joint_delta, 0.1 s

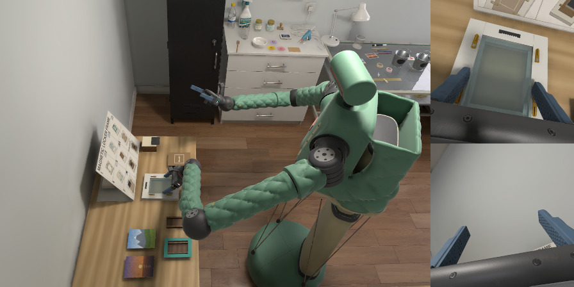R joints 23 43 -38 115 -112 -24 -3, 774 -162 410, 67 48 57, 71 -65 -28, 110. L joints 69 41 -106 103 20 -73 -72, 795 216 39, 63 25 -73, 37 -93 0, 99. Torso joints 831. Camera 264 1205 1609, 18 -65 -74, -94 -34 7

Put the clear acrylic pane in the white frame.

R500500500499500499501500 L497501501498494506505511
